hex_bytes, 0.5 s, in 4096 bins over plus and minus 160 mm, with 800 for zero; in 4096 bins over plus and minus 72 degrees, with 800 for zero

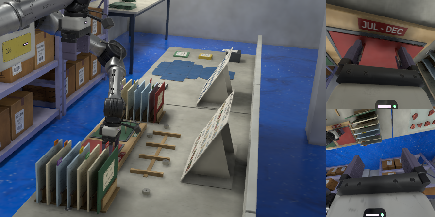R -230 322 1369, 0 100 0, -20 0 -98, 94. L -162 806 1780, -4 100 -2, -19 -3 -98, 85. Base. Camera 862, 2 33 94, 100 -6 0

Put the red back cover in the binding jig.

8008008008008008000008227D083381983A800310800800800
